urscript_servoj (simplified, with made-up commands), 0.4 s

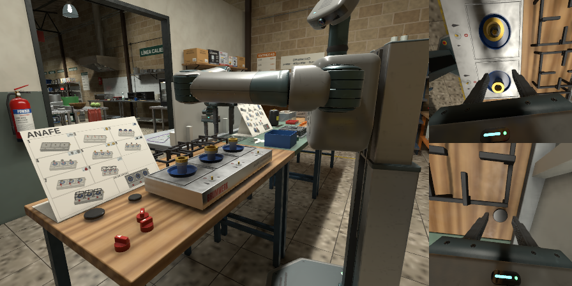R joints 92 46 -107 51 -79 78 -71, 728 -540 39, 0 0 -100, 96 -27 0, 67. L joints 92 2 -81 98 93 -99 -3, 499 -114 179, 0 0 -100, 99 -16 0, 66. Torso joints 651. Base. Camera 166 920 375, 34 -91 -23, -94 -34 -3
right: servoj([1.5981, 0.8025, -1.8752, 0.8888, -1.3788, 1.3556, -1.2350])
right: rq_move(121)
left: servoj([1.6047, 0.0376, -1.4108, 1.7137, 1.6226, -1.7204, -0.0527])
left: rq_move(123)
set_torso([0.651])
set_base([0.000, 0.000, 0.0000])

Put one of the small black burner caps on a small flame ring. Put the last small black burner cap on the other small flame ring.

right: servoj([1.5922, 0.8010, -1.8841, 0.8843, -1.3710, 1.3421, -1.2396])
left: servoj([1.5690, 0.3185, -1.3976, 1.7889, 1.6056, -1.7389, -0.2616])
set_torso([0.657])
set_base([0.000, 0.000, -0.0003])
